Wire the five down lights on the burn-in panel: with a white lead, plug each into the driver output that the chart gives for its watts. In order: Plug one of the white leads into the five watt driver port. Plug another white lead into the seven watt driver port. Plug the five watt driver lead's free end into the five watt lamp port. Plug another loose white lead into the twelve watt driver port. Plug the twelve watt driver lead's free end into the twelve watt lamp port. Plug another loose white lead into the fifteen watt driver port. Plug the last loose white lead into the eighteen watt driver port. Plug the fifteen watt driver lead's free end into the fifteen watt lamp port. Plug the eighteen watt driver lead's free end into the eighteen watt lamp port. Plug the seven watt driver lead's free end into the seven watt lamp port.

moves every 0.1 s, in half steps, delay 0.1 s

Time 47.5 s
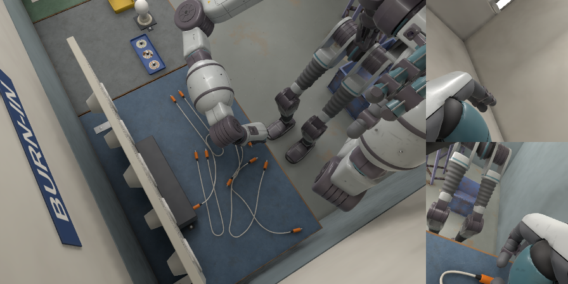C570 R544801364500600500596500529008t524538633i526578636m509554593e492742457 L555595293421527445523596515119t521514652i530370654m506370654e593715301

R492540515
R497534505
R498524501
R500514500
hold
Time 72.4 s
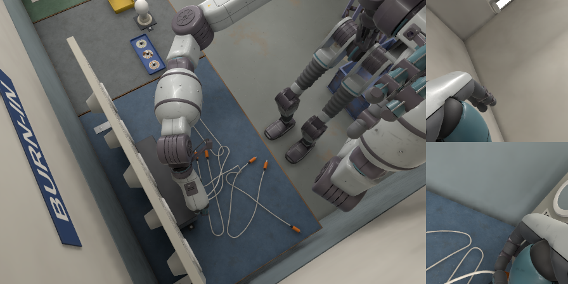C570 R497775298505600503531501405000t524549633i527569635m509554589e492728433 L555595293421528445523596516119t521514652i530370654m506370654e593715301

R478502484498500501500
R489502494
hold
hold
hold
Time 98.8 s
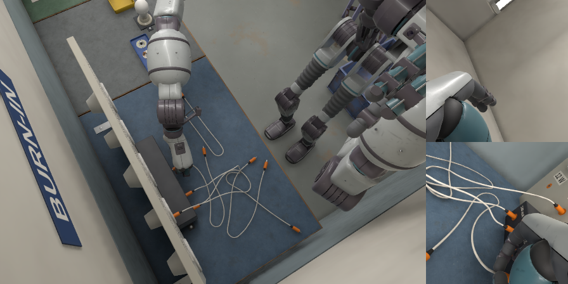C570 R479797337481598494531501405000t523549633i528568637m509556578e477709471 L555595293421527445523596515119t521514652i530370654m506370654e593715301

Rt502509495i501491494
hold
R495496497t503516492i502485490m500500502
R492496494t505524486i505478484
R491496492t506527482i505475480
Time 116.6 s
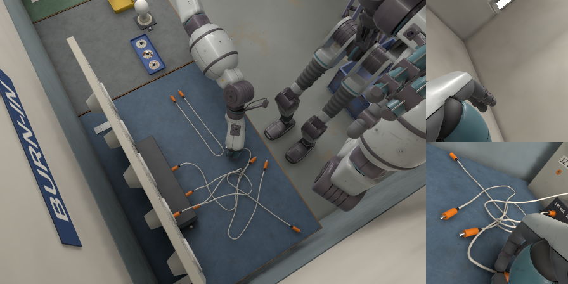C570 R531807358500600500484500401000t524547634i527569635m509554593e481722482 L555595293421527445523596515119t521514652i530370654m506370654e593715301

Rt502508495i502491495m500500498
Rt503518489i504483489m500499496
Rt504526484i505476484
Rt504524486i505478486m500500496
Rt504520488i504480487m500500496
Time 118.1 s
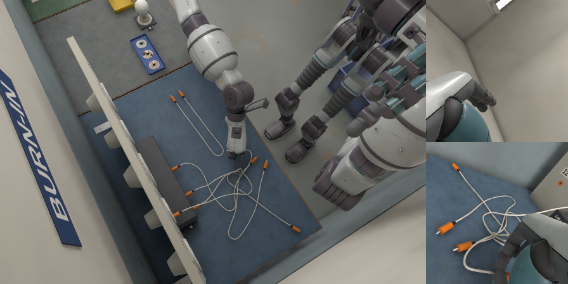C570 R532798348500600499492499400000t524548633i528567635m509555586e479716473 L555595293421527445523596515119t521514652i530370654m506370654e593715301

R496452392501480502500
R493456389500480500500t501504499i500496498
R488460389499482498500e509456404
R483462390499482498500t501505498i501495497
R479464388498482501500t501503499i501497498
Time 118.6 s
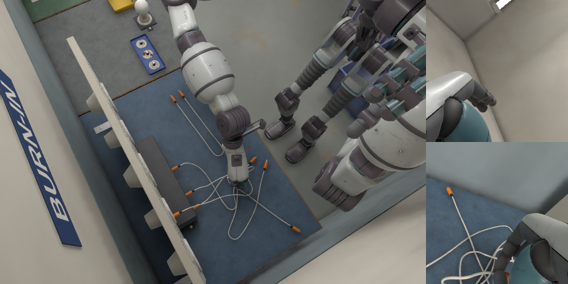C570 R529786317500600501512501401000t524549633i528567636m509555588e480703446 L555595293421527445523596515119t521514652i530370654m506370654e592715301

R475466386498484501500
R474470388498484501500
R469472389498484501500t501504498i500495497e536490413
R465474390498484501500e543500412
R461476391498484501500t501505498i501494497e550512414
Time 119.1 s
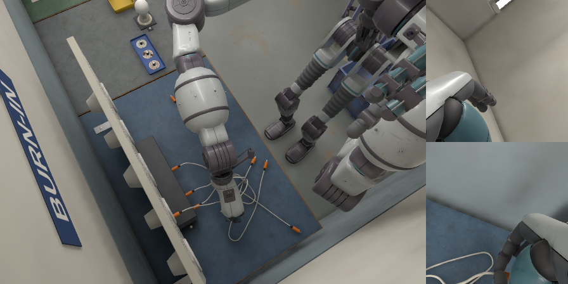C570 R522779290499600501525501403000t524549633i527567635m509555588e489700422 L555595293421528445523596515119t521514652i530370654m506370654e593715301

R460480399498484501500e554520419
R459488411498486501500t501506497i501493496m500500499e555524423
R459494429498490501500e551520434
R464500447498492501500t501508496i501492495e545516448
R473500466e532510467
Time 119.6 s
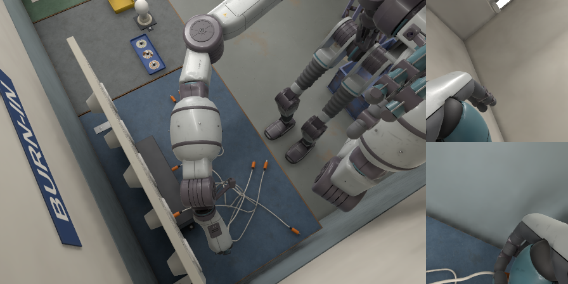C570 R512775268499600500537500407000t524549633i527567636m509555587e503705403 L555595293421527445523596515119t521514652i530370654m506370654e593715301

R483506483498498501500e518508481
R489504494t502509496i502491495m500500499
hold
Rt502510495i502490494
hold
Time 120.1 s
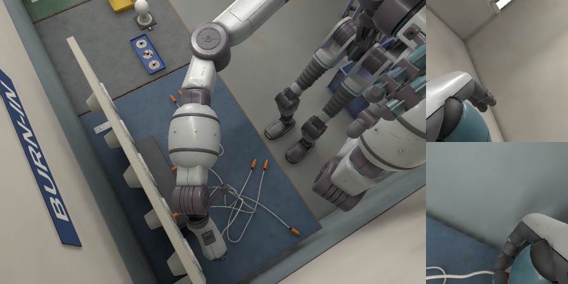C570 R509776266499600500537500407000t524549633i528567636m509555586e506706400 L555595293421527445523596515119t521514652i530370654m506370654e593715301

Rt502511494i502488493m500500499
R498500501498500501500
R496498501498500504500t503512494
R492494499498500507500t503513493i503487492m500500499
R487492498496500511500
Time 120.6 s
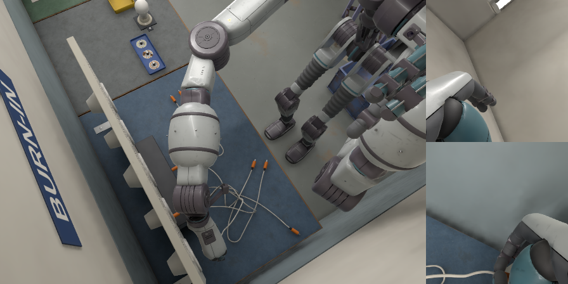C570 R508776266496600499537500407000t524549633i527567636m509555585e505705401 L555595293421527445523596515119t521514652i530370654m506370654e593715301

R485490498493500514500
R483492496493500514500t503514492i503486491m500500499
R483494496495500512500
R488500495t503515491i503485490
R492502494
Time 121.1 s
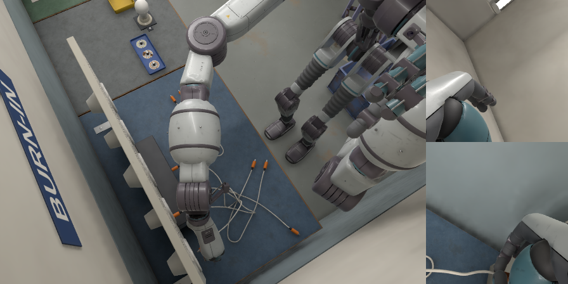C570 R504774265486599494538500407000t524549633i528567636m509555584e504703402 L555595293421527445523596515119t521514652i530370654m506370654e593715301

Rt503517491i503484490m500500499
hold
Rt503517490i503483489
Rt503518489i504482488m500500499
hold
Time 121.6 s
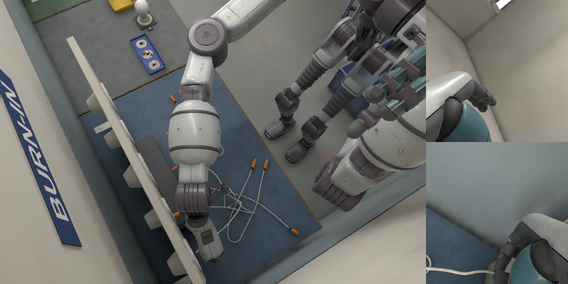C570 R504774264486599494538500407000t524549633i527567636m509555583e504703401 L555595293421527445523596515119t521514652i530370654m506370654e593715301

Rt503519489i504481488
R499502498
R495506494t504520488i504480487m500500499
R494510490
R494510490t504521487i504479486
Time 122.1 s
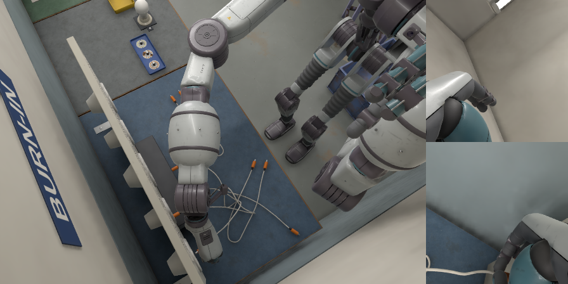C570 R503775263486599494537500407000t524549633i528567636m509555582e505704400 L555595293421527445523596515119t521514652i530370654m506370654e593715301

R495506491
R495504494t504522486i504478485m500500499
R496502495
R497502497t504524485i504477484
hold
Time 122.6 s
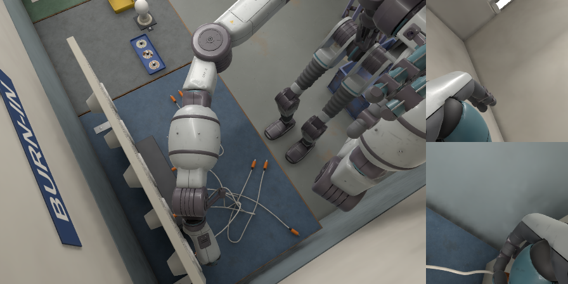C570 R502776261486599494538500407000t524549633i528566636m509555581e507705398 L555595293421527445523596515119t521514652i530370654m506370654e593715301

Ri505477483m500501499
Rt504522486i504479485
Rt504520488i504481487
R497500497t503517490i503483489m500499501
R495500497t503515492i503485491m500499502
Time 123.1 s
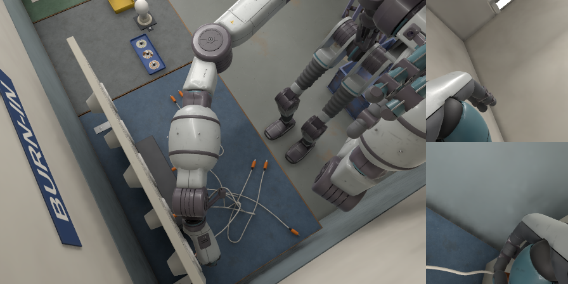C570 R502777261486599494538500407000t524549634i528567636m509555580e508705398 L555595293421527445523596515119t521514652i530370654m506370654e593715301

R495500497t502512493i502487492m500499503
R493500495
R501500502t501514492m500500502
hold
Rt501515491
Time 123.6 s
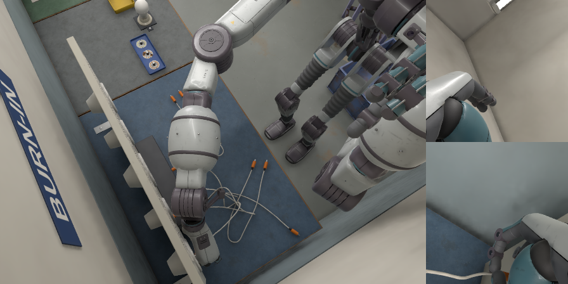C570 R501776261486599494537500407000t526549634i536563635m509555584e507705398 L555595293421527445523596515119t521514652i530370654m506370654e593715301

Rt501516491i495490493
hold
Rt502516491i497487491
Rt505517490i504483489
Rt505518490m500500499
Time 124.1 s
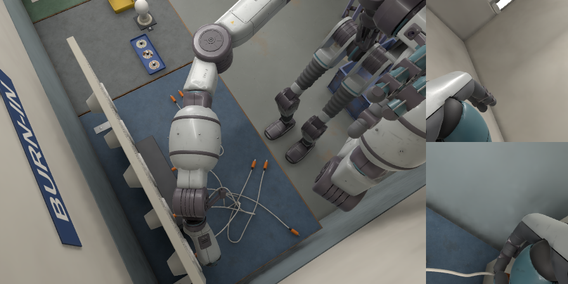C570 R502777261486599494538500407000t522549634i528566637m509555584e508705398 L555595293421527445523596515119t521514652i530370654m506370654e593715301

R495496497498500501500t505518489i504483488m500500498
R493494495498500504500t505517490i504483489m500501497
R493488495497500508500t504515492i503486491m500501497
R495484494495500512500t504513493i503487492m500501497
R492480494495502512500t504512494i502489493
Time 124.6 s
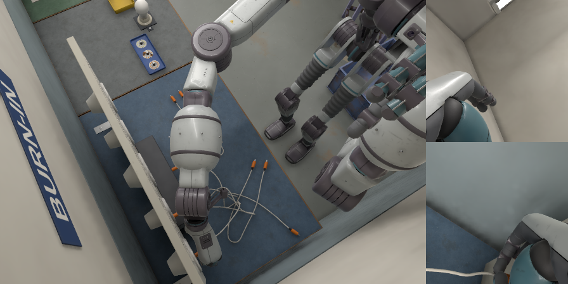C570 R502776261481598493538500407000t522549634i527566637m509556580e506704399 L555595293421527445523596515119t521514652i530370654m506370654e593715301

R491480492494502511500
R488486495495500507500t502512494i502490493
Rt502512494
Rt502511494
Ri502491494
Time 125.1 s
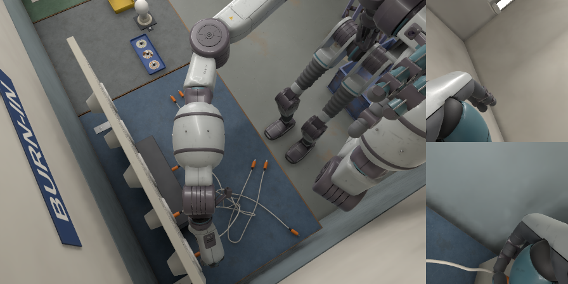C570 R502774260477597490537500407000t523548634i527566637m509556579e505702400 L555595293421527445523596515119t521514652i530370654m506370654e593715301

hold
Rt503514492i503488492m500500501
R483496496t503517491i503485490m500499502
R480496496m500499503
R479498494t503518490
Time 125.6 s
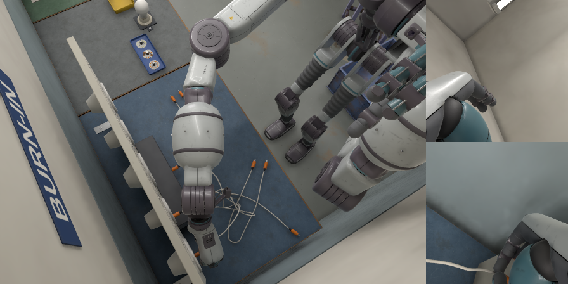C570 R501774260477597490538499407000t524548634i528566637m509555581e506702400 L555595293421527445523596515119t521514652i530370654m506370654e593715301

R482498495i503484489m500500502
R478498493t503519490
R476498491
R476498491t503520489i503483488
hold
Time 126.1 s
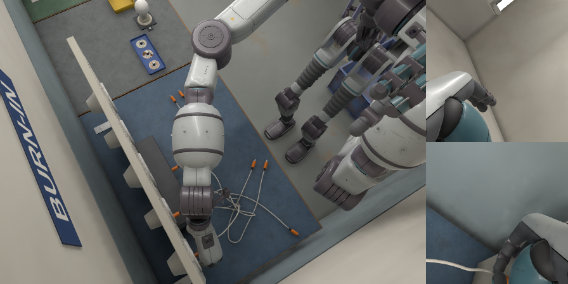C570 R501774260477597490538500407000t524548634i528565636m509555583e506703399 L555595294421527445523596515119t521514652i530370654m506370654e593715301

Rt504521488i504482487
hold
R478498493t504522487m500500499
R489498496t504523487i504481486
R500498500t504522487
R500496500t503515491i503489491m499499503
R500496500t501502497i500501497m499500507
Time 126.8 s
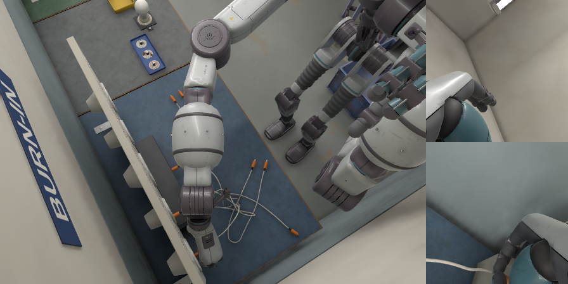C570 R501774260476597490537499407000t523548634i528565636m509555582e505702400 L555595293421527445523596515119t521514652i530370654m506370654e592715301

Rt501494499i499510499m499499509
Rt501492500i499510500
Rt501492500i499509500m500499504
Rt500496500i499503500m500500502
Rt500499500
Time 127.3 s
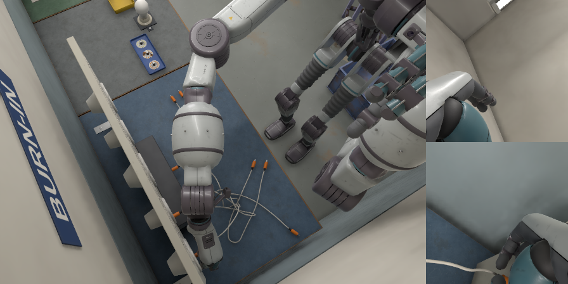C570 R501773260476597490537499407004t524540633i527577635m508554592e505702400 L555595293421527445523596515119t521514652i530370654m506370654e593715301

Rm500501501
R501492504t500499500i500501500
R505484512500502500500e486480512
R507480529502510499500
R506480553502518496500
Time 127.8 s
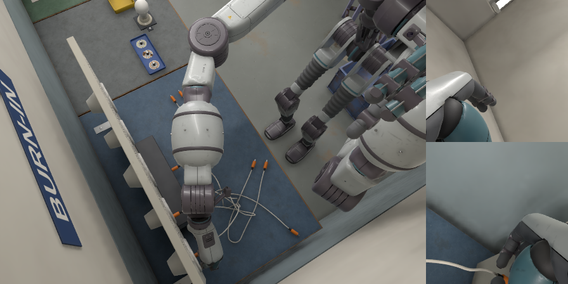C570 R502771262476597491535500406007t524539633i526578635m508554593e503699402 L555595293421527445523596515119t521514652i530370654m506370654e593715301

R502486581502526496500
R496490602500532494500
R492498613502534493500e440464592
R488506617502534493500e447474594
R485510617502534493500e453486595
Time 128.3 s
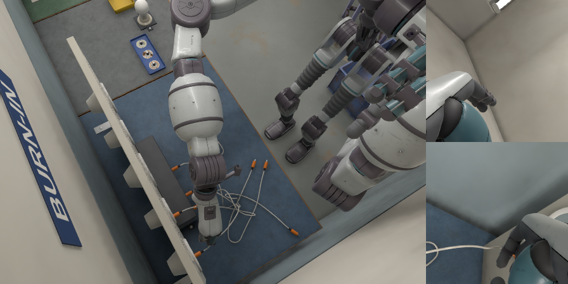C570 R501770289479598497508499400007t524539633i526578635m508554593e487690425 L555595293421527446523596515119t521514652i530370654m506370654e593715301

R482512616502534493500e458498598
R479514616503534495500e465506594
R477514616503534495500e469508596
R475516617502534493500e474510597
R475520617500532494500e478514599
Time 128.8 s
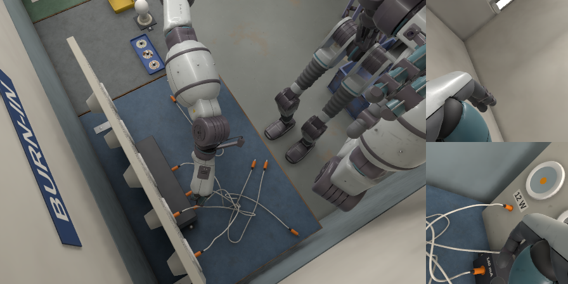C570 R496773319485599503477499403007t524539633i526578635m508554593e478691451 L555595293421528446523596515119t521514652i530370654m506370654e592715301

R472516614502532496500e483512600
R471520616502532496500e489514597
R468520615500534494500e493512599
R468522615500534494500e496514599
R467522614499532496500e502514597
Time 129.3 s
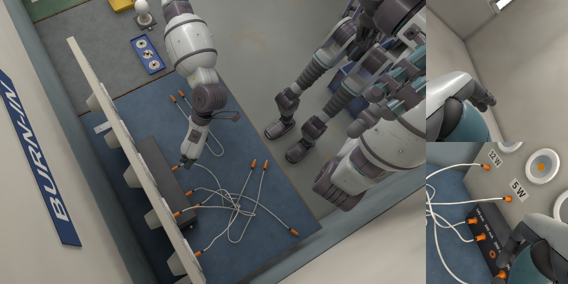C570 R490777347490599505452499412007t524539633i526578635m508554593e475695478 L555595293421527446523596515119t521514652i530370654m506370654e593715301

R467522611500532497500e505510600
R464520611499534496500e510510597
R465522612499534496500e515510596
R464522611499534496500e519508595
R462522608499534496500e522506592
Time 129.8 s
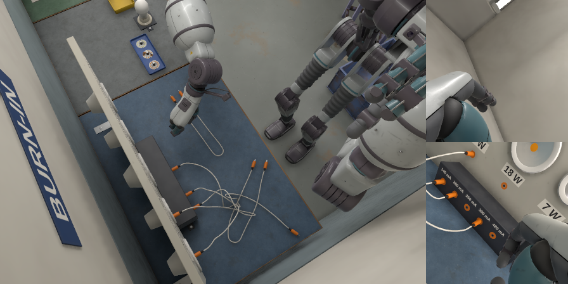C570 R481783379496600504426500433007t524539633i526578635m508554593e478698504 L555595293421527446523596515119t521514652i530370654m506370654e593715301

R460524606497534497500e525506590
R460526606497534497500e528506587
R461524598497534497500e528502574
R461526590497534497500e527504564
R468524573497530500500e521502548
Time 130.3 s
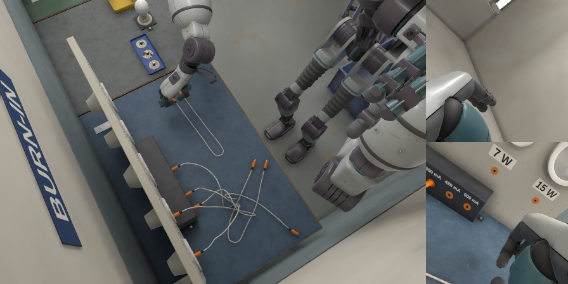C570 R471789405500600501409500459007t524539633i526578635m508554593e486699526 L555595293421527445523596515119t521514652i530370654m506370654e593715301

R475524556497524500500
R482520534499518498500
R487516519500510500500
R494512508501504502500
hold
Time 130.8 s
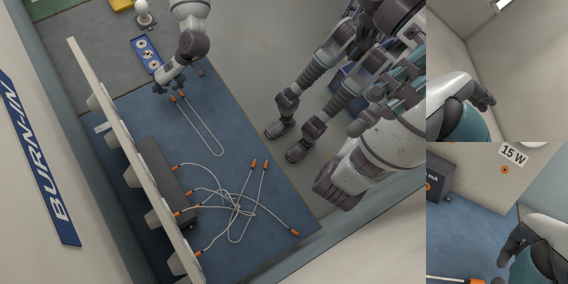C570 R466794414500600500404500472007t524539633i526578635m508554593e488700531 L555595293421527445523596515119t521514652i530370654m506370654e592715300

hold
R502500499
R506504495
R511508488
R519514476
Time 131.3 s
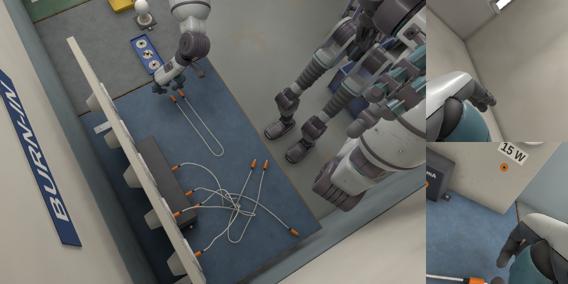C570 R467795414500600500404500472007t524539633i526578635m508554593e488701530 L555595293421527445523596515119t521514652i530370654m506370654e592715301

R523522469499502498500
R520534472
R515542481e491518468
R509540489
R503532497
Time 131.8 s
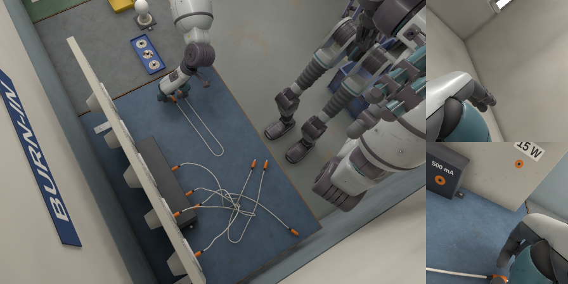C570 R472803408501600500404501473007t524539633i526578635m508554593e485705522 L555595293421527445523596515119t521514652i530370654m506370654e593715301

R500524500
R500512500
R500506500
Rt500500501
hold
